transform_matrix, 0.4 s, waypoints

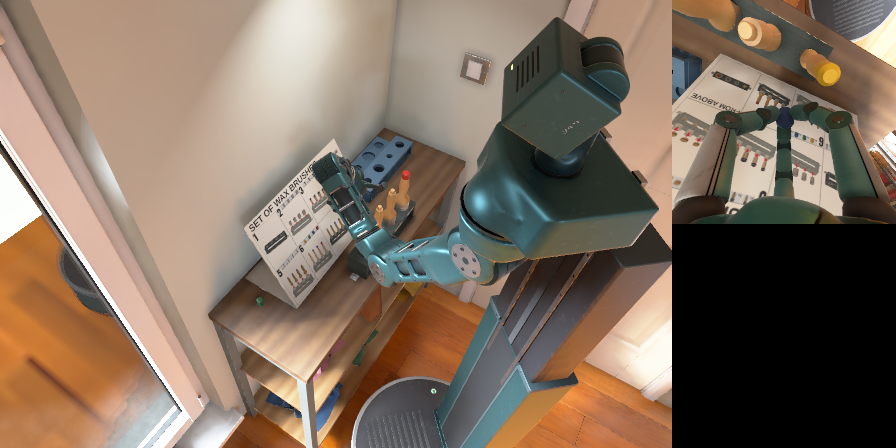R 222 -453 201, -3 -5 -100, 75 66 -6, 14, tips 0 -15 151, 15 9 151, -13 7 151. Base. Camera 406 433 1233, -11 -63 -77, -99 16 1
matrix: -0.662 0.748 -0.033 0.222 0.749 0.661 -0.047 -0.453 -0.013 -0.056 -0.998 0.201; gripper: 0.014; thumb: 0.000 -0.015 0.151; index: 0.015 0.009 0.151; middle: -0.013 0.007 0.151
base: 0.000 0.000 0.000

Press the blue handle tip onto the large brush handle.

matrix: -0.769 0.639 -0.006 0.089 0.639 0.769 -0.006 -0.506 0.001 -0.008 -1.000 0.263; gripper: 0.000; thumb: 0.000 0.003 0.141; index: -0.009 -0.005 0.135; middle: 0.012 -0.007 0.134
